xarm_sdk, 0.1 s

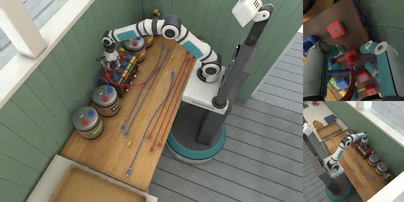R 715 136 208, 7 5 -100, 18 -98 -4, 56, tips 0 -37 147, 35 -12 147, 21 28 146, -21 29 146, -35 -11 147. Base. Camera 66 958 1395, 20 -47 -86, -92 -38 0
arm.set_servo_cartesian([714.7, 136.5, 208.5, -177.7, -4.2, 10.5])
arm.set_gripper_position(300)
arm.move_thumb(0.0, -36.8, 146.8)
arm.move_index(35.1, -11.7, 147.0)
arm.move_middle(20.6, 27.6, 145.8)
arm.move_ring(-21.5, 29.4, 146.1)
arm.move_little(-35.0, -11.1, 146.7)
base.move(0.0, 0.0, 0.0)

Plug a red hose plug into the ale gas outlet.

arm.set_servo_cartesian([714.8, 136.4, 241.9, -177.7, -4.3, 10.5])
arm.set_gripper_position(307)
arm.move_thumb(0.0, -36.5, 146.1)
arm.move_index(35.0, -11.7, 147.2)
arm.move_middle(21.3, 29.5, 146.4)
arm.move_ring(-21.7, 29.9, 146.2)
arm.move_little(-35.5, -11.5, 146.3)
base.move(0.0, -0.2, 0.0)
